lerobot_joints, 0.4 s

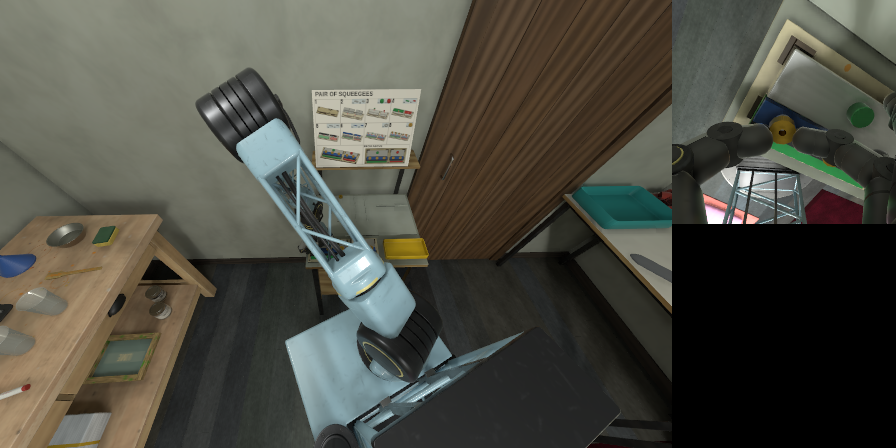R joints -25 46 -26 127 57 20 37, 559 9 51, 0 -4 -100, 6 -100 4, 15, tips 0 -21 158, 30 95 177, 0 17 160, -30 94 177. Torso joints 610. Camera 8 171 935, 57 -27 -78, -43 -90 0
{"j1.pos": -24.8, "j2.pos": 45.9, "j3.pos": -26.0, "j4.pos": 126.5, "j5.pos": 57.2, "j6.pos": 19.6, "j7.pos": 36.6, "grip.pos": 10, "thumb_x.pos": 0.0, "thumb_y.pos": -21.5, "thumb_z.pos": 158.0, "index_x.pos": 30.3, "index_y.pos": 94.9, "index_z.pos": 176.5, "middle_x.pos": 0.0, "middle_y.pos": 17.1, "middle_z.pos": 160.1, "ring_x.pos": -30.3, "ring_y.pos": 94.5, "ring_z.pos": 176.6, "t1.pos": 609.8}

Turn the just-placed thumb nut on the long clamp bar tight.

{"j1.pos": -24.8, "j2.pos": 45.9, "j3.pos": -26.0, "j4.pos": 126.5, "j5.pos": 56.9, "j6.pos": 19.5, "j7.pos": 36.3, "grip.pos": 12, "thumb_x.pos": 0.0, "thumb_y.pos": -23.0, "thumb_z.pos": 158.0, "index_x.pos": 30.3, "index_y.pos": 95.5, "index_z.pos": 176.1, "middle_x.pos": 0.0, "middle_y.pos": 18.2, "middle_z.pos": 160.1, "ring_x.pos": -30.3, "ring_y.pos": 94.1, "ring_z.pos": 176.7, "t1.pos": 609.8}
